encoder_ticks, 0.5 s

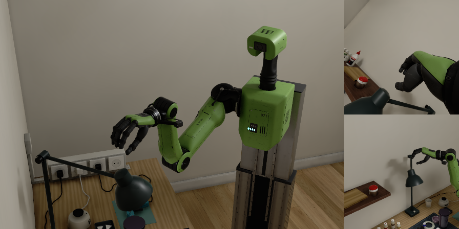R joints 59 12 105 -77 7, 695 -255 1441, 76 -13 -64, 63 -13 77, 33, tips 15 23 124, 21 71 125, 4 71 125, -12 71 122. Torso joints 826. Camera 1686 409 2162, -79 -40 -46, -46 89 1
2719,2184,3237,1171,2131,33,15,23,124,21,71,125,4,71,125,-12,71,122,826

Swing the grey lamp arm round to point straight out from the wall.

2490,2324,3247,1554,2212,33,15,23,124,21,72,125,4,71,125,-12,71,122,826
